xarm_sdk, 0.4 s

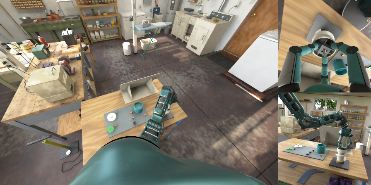R 447 -364 1004, -1 4 -100, -15 99 4, 42, tips 0 -29 152, 26 15 153, -26 15 153. Base. Camera 103 -20 1713, 60 -16 -78, -26 -97 0
arm.set_servo_cartesian([446.5, -363.5, 1003.9, 177.6, -0.1, -171.2])
arm.set_gripper_position(244)
arm.move_thumb(0.0, -29.4, 152.4)
arm.move_index(25.6, 14.8, 152.6)
arm.move_middle(-25.7, 14.8, 152.6)
base.move(0.0, 0.0, 0.0)

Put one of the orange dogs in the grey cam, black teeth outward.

arm.set_servo_cartesian([446.6, -363.8, 1031.0, 177.6, -0.2, -171.2])
arm.set_gripper_position(246)
arm.move_thumb(0.0, -29.8, 152.3)
arm.move_index(26.0, 15.1, 152.6)
arm.move_middle(-25.8, 15.2, 152.6)
base.move(-0.1, 0.0, 0.0)
